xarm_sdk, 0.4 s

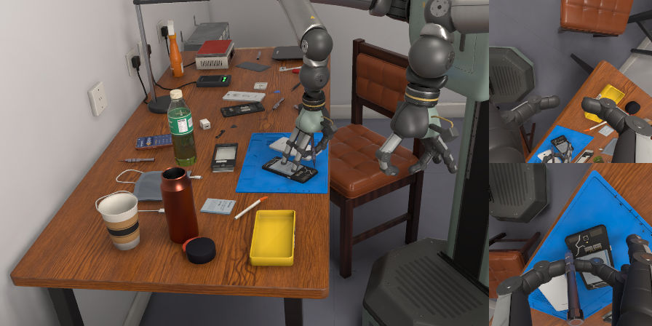R 446 -119 60, 0 -6 -100, 99 16 -1, 5, tips 0 -13 129, 23 81 144, 0 10 131, -23 81 144. L 473 288 217, 18 1 -98, 98 -2 18, 26, tips 0 23 129, 23 -102 129, 0 -21 131, -23 -102 129. Base. Camera 1066 996 770, -30 -81 -49, -92 39 -8
right.set_servo_cartesian([445.8, -119.2, 60.2, -179.4, 3.5, 99.4])
right.set_gripper_position(35)
right.move_thumb(0.0, -12.9, 128.8)
right.move_index(23.0, 81.0, 144.3)
right.move_middle(0.0, 9.9, 130.5)
right.move_ring(-23.0, 81.0, 144.3)
left.set_servo_cartesian([473.0, 287.5, 217.3, 169.4, -0.6, 89.0])
left.set_gripper_position(176)
left.move_thumb(0.0, 23.1, 129.1)
left.move_index(23.0, -102.4, 129.1)
left.move_middle(0.0, -20.7, 131.1)
left.move_ring(-23.0, -102.3, 129.3)
base.move(0.0, 0.0, 0.0)

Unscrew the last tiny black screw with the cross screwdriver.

right.set_servo_cartesian([445.6, -117.4, 57.6, -179.7, 3.1, 126.6])
right.set_gripper_position(0)
right.move_thumb(0.0, 8.1, 111.9)
right.move_index(23.0, 81.5, 143.9)
right.move_middle(0.0, -23.2, 97.7)
right.move_ring(-23.0, 81.5, 143.9)
left.set_servo_cartesian([473.2, 287.4, 217.0, 169.4, -0.6, 89.0])
left.set_gripper_position(179)
left.move_thumb(0.0, 23.6, 129.2)
left.move_index(23.0, -102.1, 129.1)
left.move_middle(0.0, -20.9, 131.0)
